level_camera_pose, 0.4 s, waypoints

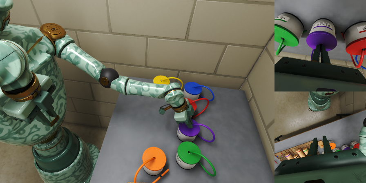R -245 407 283, 3 100 9, 27 -9 96, 18. L 252 706 455, 50 85 -17, 31 1 95, 6. Camera 805, 0 73 69, 100 0 0
R439602321503600509527491596018 L563676364550585483531501595006

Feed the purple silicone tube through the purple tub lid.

R439602321504600509527491596018 L563676364550585483531501595021
